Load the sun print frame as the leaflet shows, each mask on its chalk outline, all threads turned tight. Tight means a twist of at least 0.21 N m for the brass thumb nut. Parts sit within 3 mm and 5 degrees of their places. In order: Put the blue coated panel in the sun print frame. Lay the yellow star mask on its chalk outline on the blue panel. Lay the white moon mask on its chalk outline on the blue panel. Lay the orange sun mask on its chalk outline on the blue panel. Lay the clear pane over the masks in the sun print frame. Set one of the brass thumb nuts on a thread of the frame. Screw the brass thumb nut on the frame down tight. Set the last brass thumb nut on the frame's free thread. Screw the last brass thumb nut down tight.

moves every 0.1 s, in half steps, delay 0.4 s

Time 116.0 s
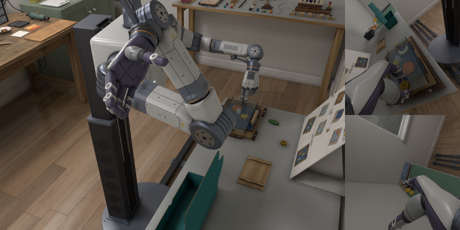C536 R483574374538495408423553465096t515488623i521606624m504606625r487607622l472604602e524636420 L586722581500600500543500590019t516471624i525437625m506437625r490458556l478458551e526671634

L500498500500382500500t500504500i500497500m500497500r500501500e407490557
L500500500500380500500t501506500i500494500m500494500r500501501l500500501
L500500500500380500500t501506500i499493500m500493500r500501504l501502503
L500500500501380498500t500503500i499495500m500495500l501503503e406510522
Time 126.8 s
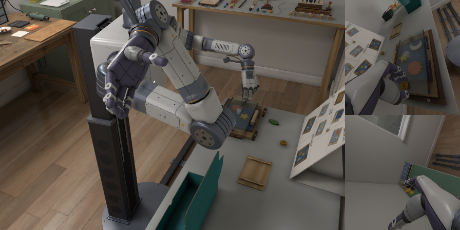C536 R483574374538495408423553465096t515488623i521606624m504606625r487607622l472604602e524636420 L585722581500600501503499600019t516471624i524438625m505436625r490458556l478458551e517670639

L500500500500472500500t500494498i499503499m500503499
L500500500501420498500t500501500i500499500m500499500
L500500500500388500500t500503500i500498500m500497500
L502500501500378500500t500505500i500496500m500495500e405490551
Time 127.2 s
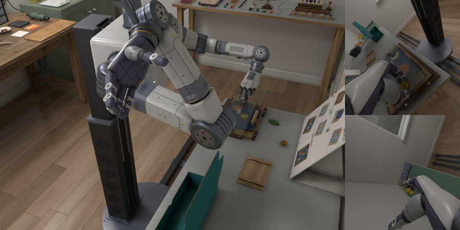C536 R483574374538495408423553465096t515488623i521606624m504606625r487607622l472604602e524636420 L585722581500600500564500577019t516471624i525438625m505436625r490457556l478458551e531671631

L502500501500380500500t500506500i500492500m500494500r500502504l500501503
L500500500499384497500i499492500e409498531
L499500497499384497500t500502500i499495500m501498500r500502507l501502506e407536500
L499500497499384497500i499499500r500500504l500501504e411570469
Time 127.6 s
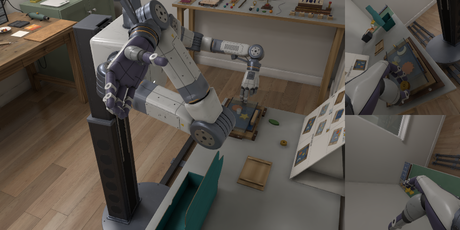C536 R483574374538495408423553465096t515488623i521606624m504606625r487607622l472604602e524636420 L585722581500600501527499596022t515473624i525436625m505434625r490457556l478458551e523670637

L501498498501384498500i500501500r500500503l500500503e422588443
L500500500500382500500r500500502l500500502
L501500498500378500500r500500502
L501502498501376498500i500501500m500501500r500501503l501501502
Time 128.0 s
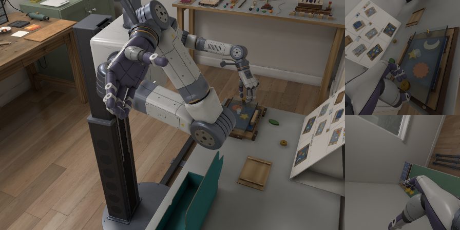C536 R483574374538495408423553465096t515488623i521606624m504606625r487607622l472604602e524636420 L585722581500600501449499586035t515478624i524428625m506429625r490459560l478459554e504671642

L501500498503376499500t500496500i500505500m500505500l501501502
L501500498502378501500
L502498496502406501500t500496500i500505500m500505500
L500500496502450501500t500497500i500505500m500505500
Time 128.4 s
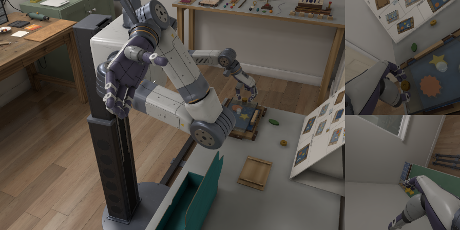C536 R483574374538495408423553465096t515488623i521606624m504606625r487607622l472604602e524636420 L585722582500600500403500523034t515478624i524428625m506429625r490459564l478460558e492689628

Lt500497500i500505500m500505500
Lt500496500i500505500m500505500
Lt500498499i499502499m500501499
Lt501491498i499505498m500504498r500500498l500500498
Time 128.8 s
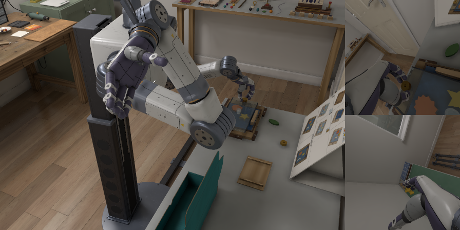C536 R483574374538495408423553465096t515488623i521606624m504606625r487607622l472604602e524636420 L586722582501600499415500447026t515474624i524433625m506434625r490460566l479461560e494705603

Lt501484495i498508497m499507496r500500497
L501502498499528502500t502483495i499509497l501500497
L500502500499572502500t502483495i499510497m499509497r500500497l501499497
L500500500500606500500m500508497r500500497
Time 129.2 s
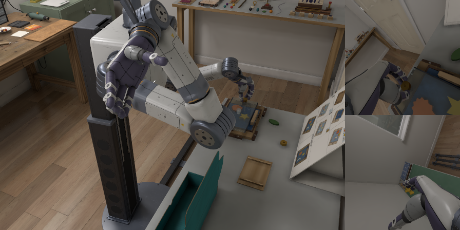C536 R483574374538495408423553465096t515488623i521606624m504606625r487607622l472604602e524636420 L586722582501600500419501442022t515473624i524436626m506437626r490460566l479461560e495705601

L500500500500618500500l500500498
L500502500500618500500r500500497l500500498
L498500499499620502500
L498500499497618501500t501483495r500499497l500499498e547388604
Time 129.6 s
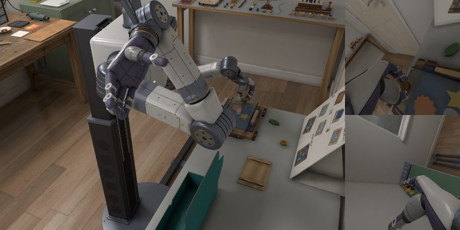C536 R483574374538495408423553465096t515488623i521606624m504606625r487607622l472604602e524636420 L586722581500600500408500460019t515471624i524437625m505438624r490460563l479461557e493703607

L500500500497616501500e563402572
L500500500497616501500
L500500500500616500500r499499498l500499498e583458509
L502500501498594499500
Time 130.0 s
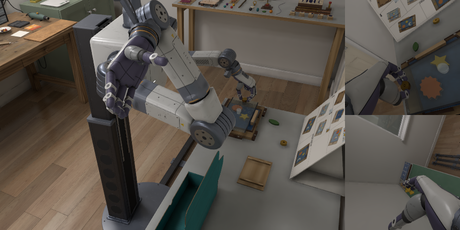C536 R483574374538495408423553465096t515488623i521606624m504606625r487607622l472604602e524636420 L586722581500600502408499539019t516471624i524437625m506438625r490460559l479460554e494685633

L502500501497552501500
L500500500500494500500t500491498i499505499m500503499
L499500502500438500500t499500500i500501500m500499500r501500501l500501501
L498500499500402500500t500502500i500498500m500497500e424528501
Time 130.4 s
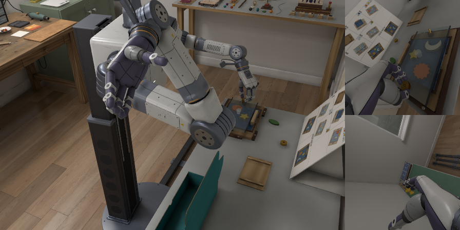C536 R483574374538495408423553465096t515488623i521606624m504606625r487607622l472604602e524636420 L585722581500600501464499593019t516471624i524437625m506438625r490459557l479459552e508669642

L498500499500390500500t501504500i500496500m500496500e416564473
L499502497501386498500t501506500i500493500m500493500r500501502l501500502
L500502500501382498500i499494500m500492500e434596425
L503502499501380498500t500502500m500495500r499501506l501501505
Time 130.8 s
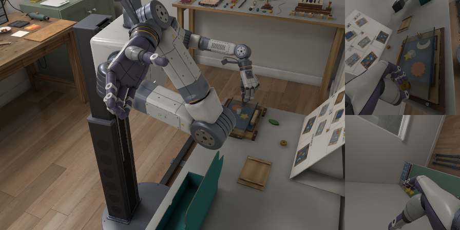C536 R483574374538495408423553465096t515488623i521606624m504606625r487607622l472604602e524636420 L586722581500600501468499595020t515472624i525436625m506438625r490459556l478459551e509669642

L502500501501378498500l500501504
L503500499501378498500t500495500i500505500m500504500r500500506l500501505
L503500499501380498500i500505500r500500504
L502498496503398499500i500505500m500504500
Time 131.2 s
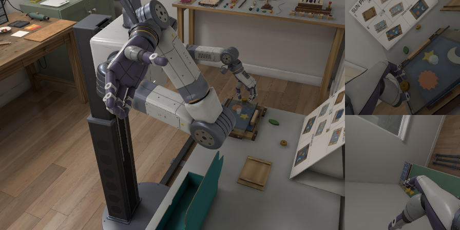C536 R483574374538495408423553465096t515488623i521606624m504606625r487607622l472604602e524636420 L585723581499600500411499546032t515478624i524430625m506430625r491460559l479460553e494683634

L500498496502438501500t499497500i500505500m500504500
L499498497502476501500t500501500i500505500m500504500
Lt500502500i500505500m500504500
Li500501500m500504500
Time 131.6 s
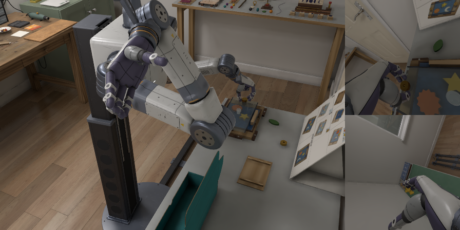C536 R483574374538495408423553465096t515488623i521606624m504606625r487607622l472604602e524636420 L586723582500600499406500467028t516475624i524432625m506431625r490460565l479461559e492702610

Lm500504500
L500502500500514500500t500497500i499503499m500501500
L500502500500530500500t501488498i499507498m500504498r500499498l500500499
L498500499500540500500t502479495i498511497m500508496r500500497l501500497
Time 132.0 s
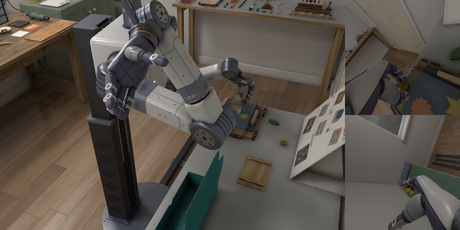C536 R483574374538495408423553465096t515488623i521606624m504606625r487607622l472604602e524636420 L585722581500600500419500442024t515475624i524437626m506435625r490460566l479461559e495706600

L498500499500542500500t502477493i498513496m500510496
L500500500500544500500m500510496r500500497
L500500500500546500500t501478492i498515495m500511495r500500497l501500498
L500500500500544500500l500500498
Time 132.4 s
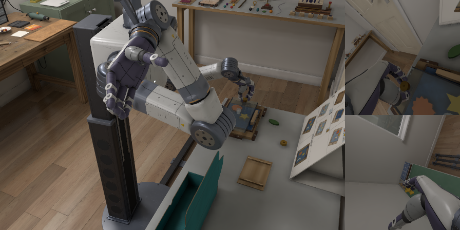C536 R483574374538495408423553465096t515488623i521606624m504606625r487607622l472604602e524636420 L586723581500600500413501450022t515474624i524438625m506437625r490460566l479461559e494705603

L500500500500544500500r500500497l500500498
L500498500499544502500t500478493l500500498
L499498502499544502500
L499500502500544500500m499511496r500499497l500499498
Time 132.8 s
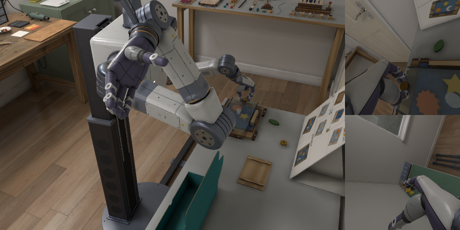C536 R483574374538495408423553465096t515488623i521606624m504606625r487607622l472604602e524636420 L586723581500600501402500478019t516472624i524439625m506437625r490460562l479461556e491700613

L499500502500544500500
L499498502500536500500
L500500500500524500500
L500500500500516500500t499476492m500509496r499499499l500499499
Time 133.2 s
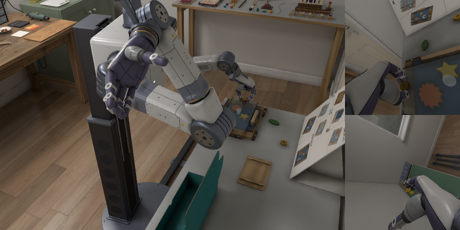C536 R483574374538495408423553465096t515488623i521606624m504606625r487607622l472604602e524636420 L586723581500600501400500508019t516472624i524439625m507438625r490460559l479461553e491694623

L500500500500514500500
L500500500500516500500
L500500500500516500500t497476492r500498499
L500500500500498500500
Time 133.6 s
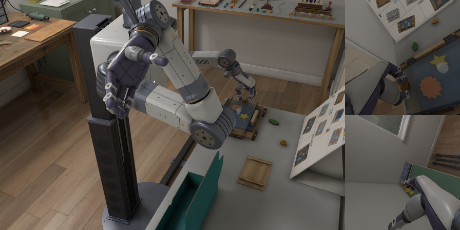C536 R483574374538495408423553465096t515488623i521606624m504606625r487607622l472604602e524636420 L586723581500600501405500532019t518473624i524439626m506439625r490459557l479460552e492687630

hold
hold
hold
hold
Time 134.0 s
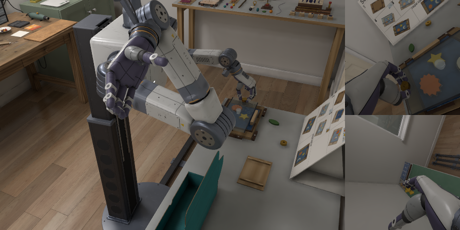C536 R483574374538495408423553465096t515488623i521606624m504606625r487607622l472604602e524636420 L586723581500600501409500541019t518473624i524438626m506439625r490458556l478459551e493685633

L500500500500514500500
L500500500500528500500
L499500502500538500500
L498500499497538501500m500507497l500499500
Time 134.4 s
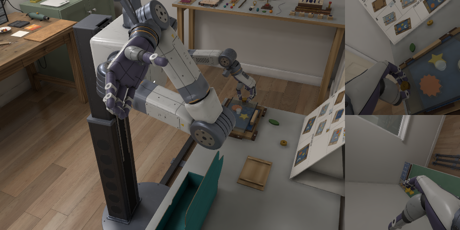C536 R483574374538495408423553465096t515488623i521606624m504606625r487607622l472604602e524636420 L586723581500600501407500538019t517473624i524439626m506439625r490457556l478459551e493686632

L498500499499538502500
L498500499500536500500
L500500500500524500500
Li497516494m500505498
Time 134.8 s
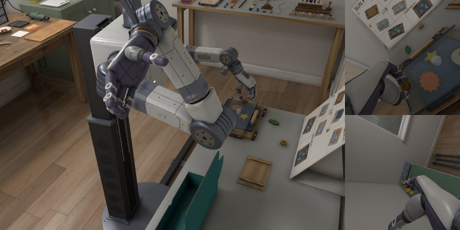C536 R483574374538495408423553465096t515488623i521606624m504606625r487607622l472604602e524636420 L586723581500600501416500554018t515472624i524438626m506440624r490457556l478459551e495681636

hold
hold
L498500499500510500500
L498500499500520500500
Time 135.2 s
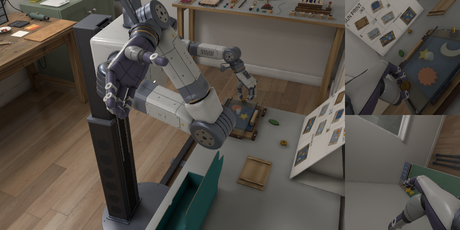C536 R483574374538495408423553465096t515488623i521606624m504606625r487607622l472604602e524636420 L586723581500600500428500569018t516472624i524438626m506441624r490457556l478458551e499676640

L498500499500526500500
L498500499500526500500
L498500499500518500500
hold
Lt496477492m500504498
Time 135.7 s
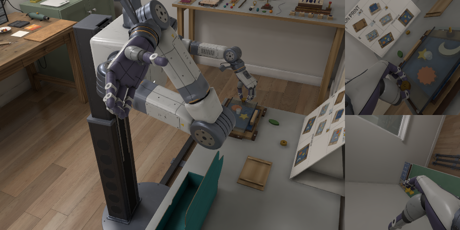C536 R483574374538495408423553465096t515488623i521606624m504606625r487607622l472604602e524636420 L586723581500600500432500573018t516472624i524437626m506441624r490457556l478458551e500674641

hold
hold
Lt498488497i499509497m500502499
Lt501500500i500501500m500501500
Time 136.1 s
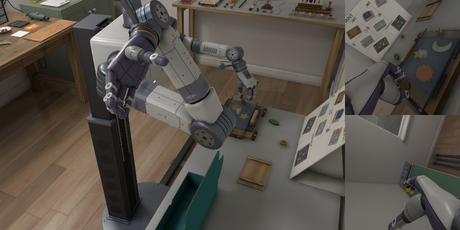C536 R483574374538495408423553465096t515488623i521606624m504606625r487607622l472604602e524636420 L585723581500600500441500581018t517472624i524437626m505441624r490457556l478458551e502672642

Lt500502500i500498500m500498500
Lt500504500i499496500m500496500
L500500500t499507500i500490499m501489500r500501502l500501501
Lt498507500i499491499m501488500r500504504l501502504
Lt498502500i500495499m501492500r500501505l500501503
Lm501498500r500501503l501502505
Lt499498500i500501500r500499505l500500503
Ll500500503
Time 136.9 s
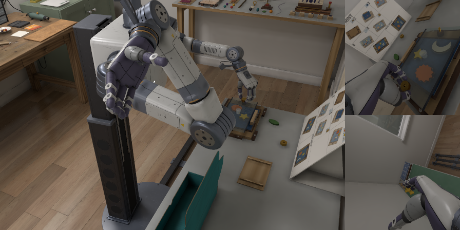C536 R483574374538495408423553465096t515488623i521606624m504606625r487607622l472604602e524636420 L585723581500600500441500581027t517476624i524433626m505436625r490457556l478458551e502672642

Ll500500502
Lr500500502
hold
L500500500500492500500l501500501
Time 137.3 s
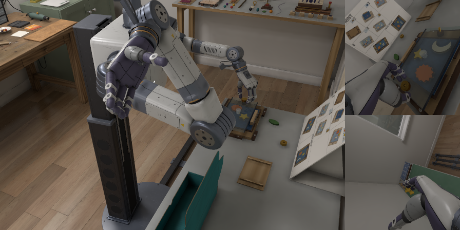C536 R483574374538495408423553465096t515488623i521606624m504606625r487607622l472604602e524636420 L585723581500600500442500581035t515479624i524428625m507428625r490459561l478460556e502672642

L498500499500458500500r500501501e470526488
L496500500500420500500
L494500500500392500500l500501501e439588433
L496498500501384498500
L499498497501414498500
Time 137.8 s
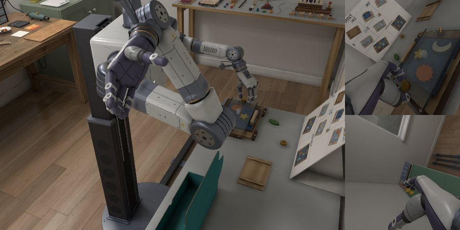C536 R483574374538495408423553465096t515488623i521606624m504606625r487607622l472604602e524636420 L586723581500600500440500580035t515478624i524428625m507429625r490459565l478460558e502672642

L501498498501458498500
hold
Lt500497500i500503500m500502500
Lt500495500i500504500m500504500
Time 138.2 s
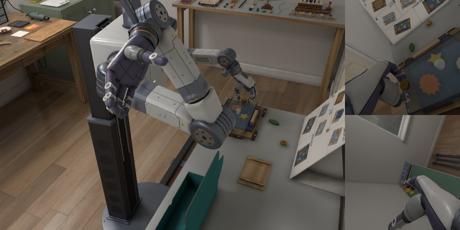C536 R483574374538495408423553465096t515488623i521606624m504606625r487607622l472604602e524636420 L585723582500600500404500529035t515478624i524428625m507429625r490460566l478461560e492687631

Li500504500
Lt500496500i500504500m500504500
Lt500496500i500504500m500504500
Lt500496500i500504500
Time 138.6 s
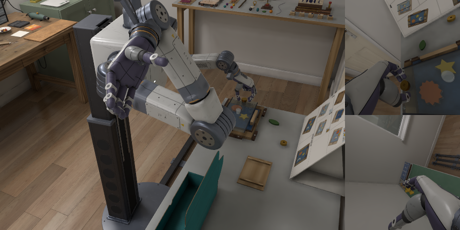C536 R483574374538495408423553465096t515488623i521606624m504606625r487607622l472604602e524636420 L585723582501600500401501510034t515478624i524429625m507429625r490460566l478461560e490692625

Lt500496500i500504500m500499500
Lt500494498i499502499m499502499
Lt501486495i499506498m499507497r500500497l501499498
Lt501482494i498508497m499510497
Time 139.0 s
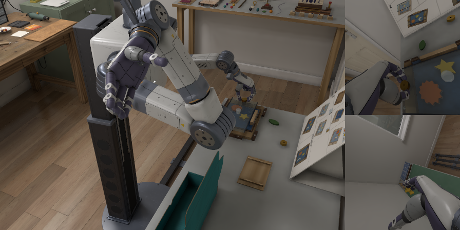C536 R483574374538495408423553465096t515488623i521606624m504606625r487607622l472604602e524636420 L585723581501600500401500511024t515472624i524434625m507433625r490460566l478461560e490692625

Lt501485496m500508498r500500497l501499497
Lr500500497l501500497
Lr500500497
Lt501484495r500500497l500500498
Lm500508497r500500497l500500498
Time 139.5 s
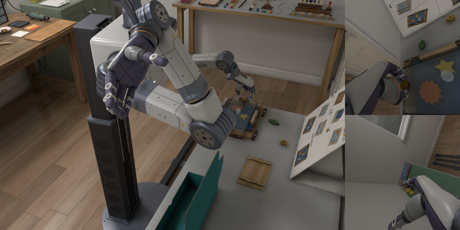C536 R483574374538495408423553465096t515488623i521606624m504606625r487607622l472604602e524636420 L585723581500600500401500511020t515470624i524435625m506435624r490460564l479460558e490692625

Li499508498l500500498
L500500500500506500500t501483495r500499497l500499498
L500500500500518500500t501482494i499509498m500509497l500499498
L500500500499530502500
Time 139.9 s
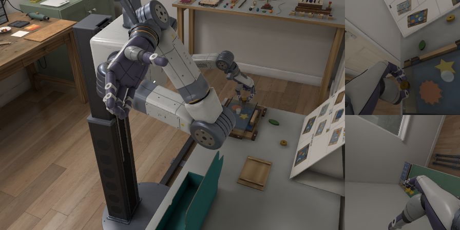C536 R483574374538495408423553465096t515488623i521606624m504606625r487607622l472604602e524636420 L585723581500600500401500511020t515470624i523435625m506435625r490460560l479460555e490692625

L500500500499536502500r499499499l500499498
L500500500500538500500t500480493m500509496
L500500500500538500500t499479492i498510497m500510496r500499499
L500500500500538500500r500498499
L500500500500538500500t497479492
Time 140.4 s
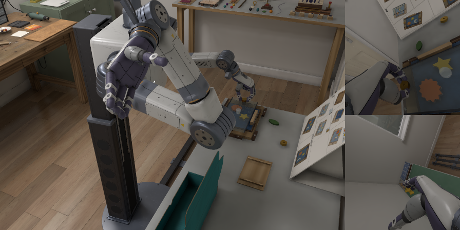C536 R483574374538495408423553465096t515488623i521606624m504606625r487607622l472604602e524636420 L585723581500600500402500522019t516470624i524436625m506435625r490459557l479459552e491689629

L500500500500536500500t495480493
L500500500500526500500
L500500500500518500500t492480493
L500500500500492500500
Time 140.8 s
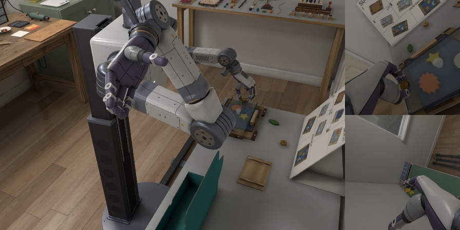C536 R483574374538495408423553465096t515488623i521606624m504606625r487607622l472604602e524636420 L585723581500600500411500546018t519469624i523436625m506436624r490458556l478458551e494681636

Lt490480493m500508497
hold
hold
hold
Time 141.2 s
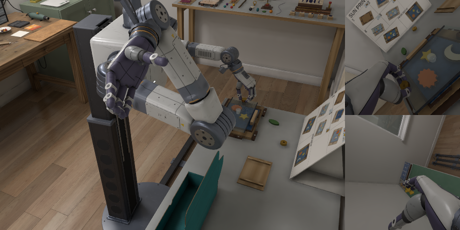C536 R483574374538495408423553465096t515488623i521606624m504606625r487607622l472604602e524636420 L585723581500600500421500562018t521469624i523436625m506437624r490457556l478458551e497676640

L502500501500512500500t490480492
L502500501498524499500
L502500501498530499500
L499500502500530500500t489480492i500510496
L499500502500520500500
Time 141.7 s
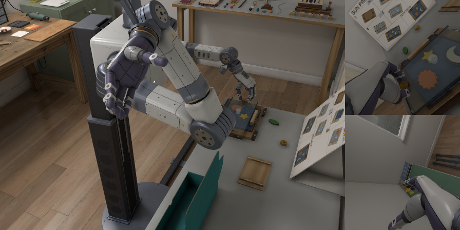C536 R483574374538495408423553465096t515488623i521606624m504606625r487607622l472604602e524636420 L585723581500600500417500556018t520469624i523436625m506436625r490457556l478458551e496677639

hold
Lt489481492i499508498m500511495
hold
hold
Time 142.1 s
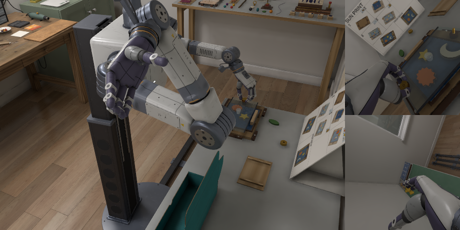C536 R483574374538495408423553465096t515488623i521606624m504606625r487607622l472604602e524636420 L585723581501600500428501569018t520469624i523436625m506436625r490457556l478458551e499673642

Lt494491497i499503499m501506498
Lt500501500i500500499m501500500
Lt500502500i500498500m500498500
Lt499504500i500496500m500496500
Lt498507500i500494500m500495500r500501502l500501501
Lt496508501i499492501m501495500r500503503l501502505
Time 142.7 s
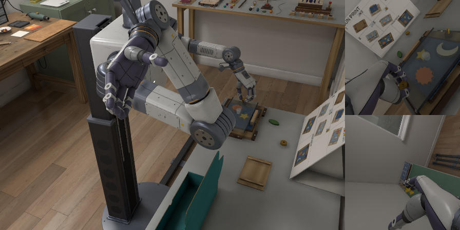C536 R483574374538495408423553465096t515488623i521606624m504606625r487607622l472604602e524636420 L585723581501600499431501572017t518468623i525438624m505434625r490457556l478458551e499672642

Lt497506501m501498500r500501505l500501504
Li499498501r500501503l501502504
Lm500501500r500499505l500501504
Lt499500500r500501505l501501504
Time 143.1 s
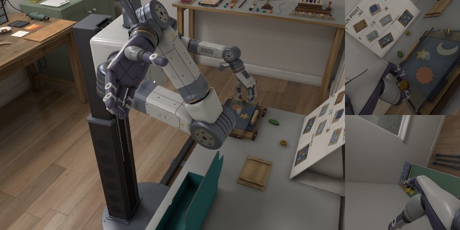C536 R483574374538495408423553465096t515488623i521606624m504606625r487607622l472604602e524636420 L585723582501600500431501572028t518474624i525432624m505429625r490458557l478459551e499672642

Lr500501505l500499503
Ll501500502
Ll500500501
L500498500
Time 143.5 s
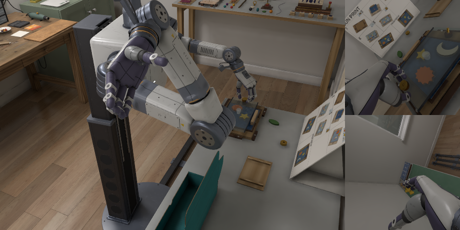C536 R483574374538495408423553465096t515488623i521606624m504606625r487607622l472604602e524636420 L585723582501600500431501572035t516478625i524429625m506428625r490459562l478461557e499672642

L498486499
L499470497
L503456493
L508452482499498497500
L518466451493490486500
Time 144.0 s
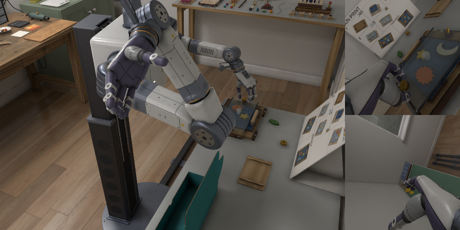C536 R483574374538495408423553465096t515488623i521606624m504606625r487607622l472604602e524636420 L585723582501600500431501572034t515478625i524429625m506429625r490460566l479461560e499672642

L529488419487482475500t500502500i500498500m500498500e499568452
L536506398478472469500e485606418
L540510389474466468500e474624387
L540514384474462470500e472626360
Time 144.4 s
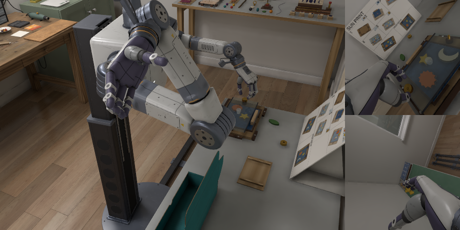C536 R483574374538495408423553465096t515488623i521606624m504606625r487607622l472604602e524636420 L585715580501600499431501572034t515478625i524429625m506429625r490460566l478461560e501670644

L542514385477462477500e478614339
L542516383480462490500e494596322
L545514382485464500500e512570321
L546514380487464505500e532542344
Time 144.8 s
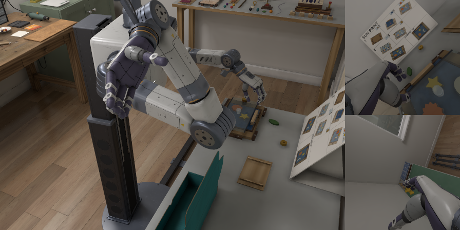C536 R483574374538495408423553465096t515488623i521606624m504606625r487607622l472604602e524636420 L593714562521597489421523557038t515480624i524427625m506427625r490460566l478461560e499687629

L546512385489464506500e550518380
L542512394490470504500e562502420
L538510403492478503500e568492446
L531508426496486500500e560488471
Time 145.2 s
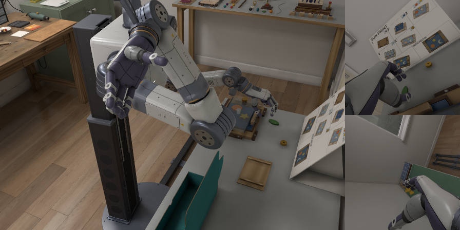C536 R483574374538495408423553465096t515488623i521606624m504606625r487607622l472604602e524636420 L602717538533593482413537532038t515480624i524427625m506427625r490460566l478461560e498707596

L522504448e547488485
L511504474500498500500e528492496
hold
hold
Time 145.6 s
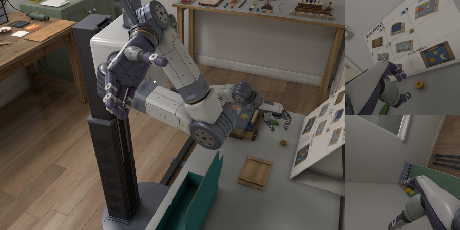C536 R483574374538495408423553465096t515488623i521606624m504606625r487607622l472604602e524636420 L610719517533593483407535510038t515480624i524427625m506427625r490460566l478461560e510708577

hold
hold
L503508499504500510500e523492507
L504516500509500519500e547482511
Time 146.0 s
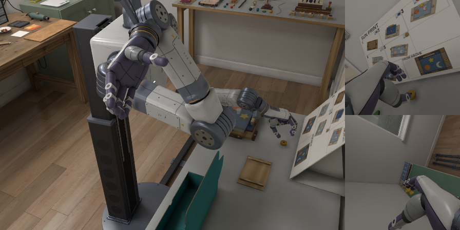C536 R483574374538495408423553465096t515488623i521606624m504606625r487607622l472604602e524636420 L613720509534593483407535507038t515480624i524427625m506427625r490460566l478461560e516707575

L509520499514500528500e566474508
L509520499516500530500e567470500
L509518499517498533500e560470486
L505518498516498530500
L503522497512500524500
